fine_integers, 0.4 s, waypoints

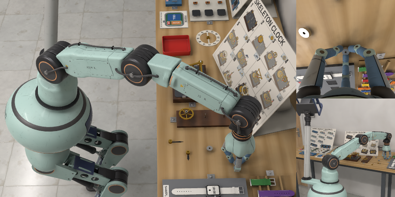R 554 -365 15, 0 0 -100, 78 -62 0, 17, tips 0 -16 147, 14 8 146, -14 9 147. Base. Camera 302 -1231 1315, -2 66 -75, 100 -2 -4
55448,-36544,1534,-28257,-13683,-2,1667,0,-1598,14685,1403,817,14634,-1431,877,14709,0,0,0

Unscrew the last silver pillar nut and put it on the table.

55448,-36544,1534,-28233,-13704,0,3200,0,-2430,14673,2006,1170,14631,-2202,1215,14671,11,11,0
